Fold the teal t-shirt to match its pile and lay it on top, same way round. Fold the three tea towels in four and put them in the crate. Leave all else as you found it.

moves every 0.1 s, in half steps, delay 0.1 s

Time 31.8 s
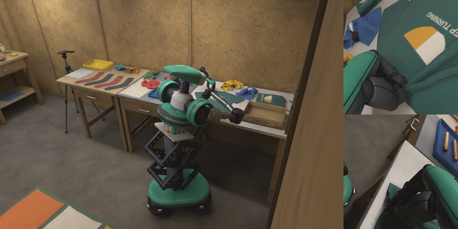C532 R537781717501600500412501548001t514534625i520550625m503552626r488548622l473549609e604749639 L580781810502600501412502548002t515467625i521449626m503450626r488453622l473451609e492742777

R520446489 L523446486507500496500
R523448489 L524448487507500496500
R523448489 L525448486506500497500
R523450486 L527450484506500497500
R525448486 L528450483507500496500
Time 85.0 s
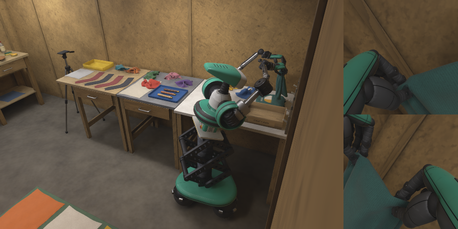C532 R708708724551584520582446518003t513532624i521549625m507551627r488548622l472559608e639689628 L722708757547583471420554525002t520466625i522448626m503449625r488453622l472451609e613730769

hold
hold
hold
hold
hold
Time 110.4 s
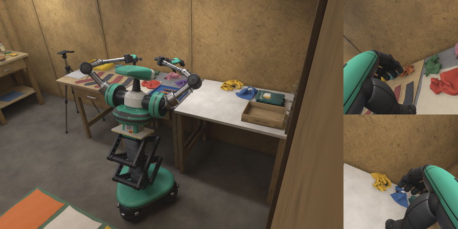C532 R500697749538587533566450557062t515508624i521586626m504586625r487586622l472588609e528690665 L407696786504587550492550414062t515492625i521415625m504414625r487414621l473412609e323671708

B500502515
R499498501 B501503523
B501503531
B501504538
B501505546
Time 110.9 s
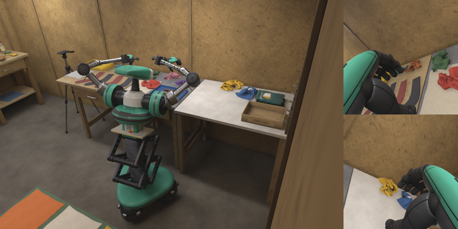C532 R491697758534587536560450562062t515508624i521586626m504586625r487586622l472588609e526690676 L394697786500587550500550413062t515492625i521415625m504414625r487414621l473412609e318671701

B502506553
B502507559
B502508565
B502508571
B502509576
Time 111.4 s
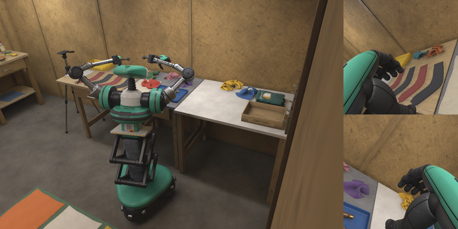C532 R464697776526587542546450574062t515508624i521586626m504586625r487586622l472588609e516690703 L364697782489587549519550415062t515492625i521415625m504414625r487414621l473412609e308671683

B502509580
B502510583
B502510586
B502510588
B502510589
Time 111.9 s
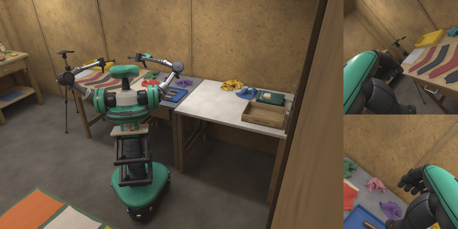C532 R423697790513587548522450584062t515508624i521586626m504586625r487586622l472588609e494690736 L325697767476587544542550425062t515492625i521415625m504414625r487414621l473412609e300671655

B502510590
B502511589
B502510588
B503510586
B502509584
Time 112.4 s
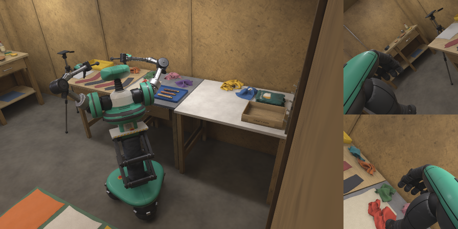C532 R377697790497587550495450587062t515508624i521586626m504586625r487586622l472588609e461690761 L291697739463587534564550441062t515492625i521415625m504414625r487414621l473412609e302671625

B502509581
B502509577
B502509572
B502508566
B502507561
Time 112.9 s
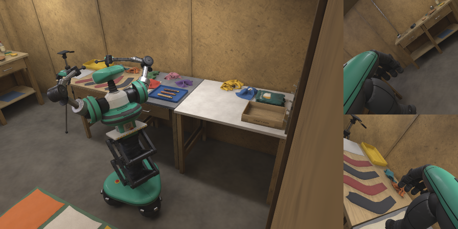C532 R339697780484587547472450582062t515508624i521586626m504586625r487586622l472588609e428690774 L270697707456587523577550460062t515492625i521415625m504414625r487414621l473412609e310671600

B502506554
B501505547
B501504540
B501504533
B501503525
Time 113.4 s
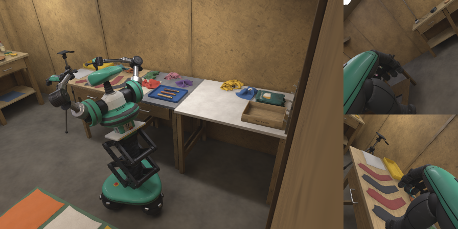C532 R318696769477587544460450577062t515508624i521586626m504586625r487586622l472588609e406690777 L261696686452587516582550473062t515492625i521415625m504414625r487414621l473412609e318671587

B500502517
hold
hold
hold
hold
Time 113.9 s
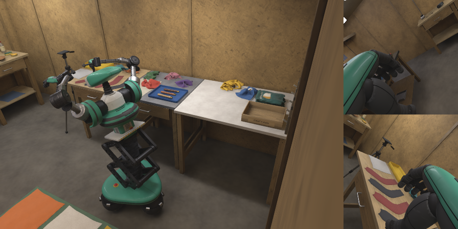C532 R315696767475587543457450575062t515508624i521586626m504586625r487586622l472588609e402690778 L260696682452587514583550476062t515492625i521415625m504414625r487414621l473412609e320671585

hold
hold
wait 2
B500500502
B500500507
B500500514
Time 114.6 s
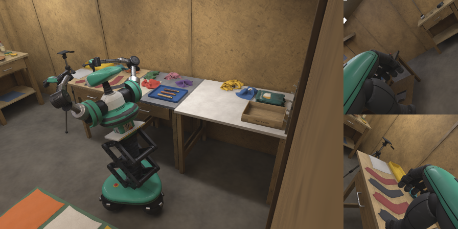C532 R314697766475587543457450575062t515508624i521586626m504586625r487586622l472588609e402690778 L260696682452587514583550476062t515492625i521415625m504414625r487414621l473412609e321671584

B500500521
B500500528
B500500534
B500500541
B500500547
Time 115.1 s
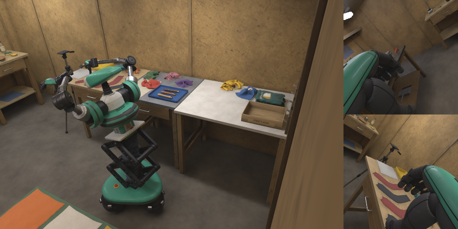C532 R304697759471587541450450571062t515508624i521586626m504586625r487586622l472588609e389690779 L259696670451587509585550484062t515492625i521415625m504414625r487414621l473412609e329671578

B500500553
B500500559
B500500565
B500500569
B500500573
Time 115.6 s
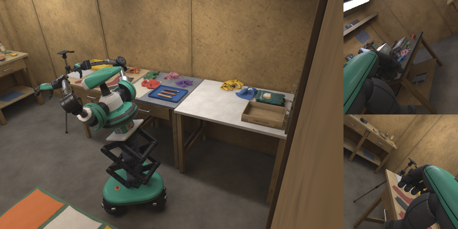C532 R286697740464587534437450559062t515508624i521586626m504586625r487586622l472588609e364690776 L259697644450587499587550501062t515492625i521415625m504414625r487414621l473412609e347671567

B500500577
B500500581
B500500584
B500500586
B500500588
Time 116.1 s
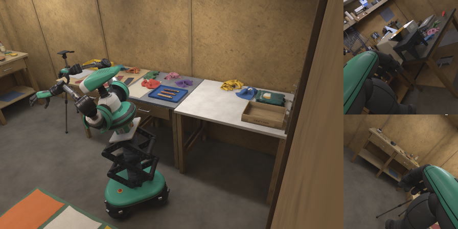C532 R267697709456587522423450539062t515508624i521586626m504586625r487586622l472588609e331690765 L268697608452587485583550525062t515492625i521415625m504414625r487414621l473412609e375671560

B500500590
B500500591
B500500591
B500500591
B500500590
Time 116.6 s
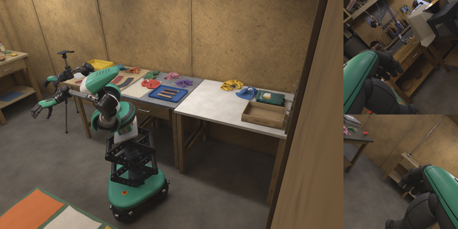C532 R257697668451587507414450513062t515508624i521586626m504586625r487586622l472588609e300690741 L290697573459587471571550550062t515492625i521415625m504414625r487414621l473412609e407671561

B500500589
B500500587
B500500585
B500500582
B500500578
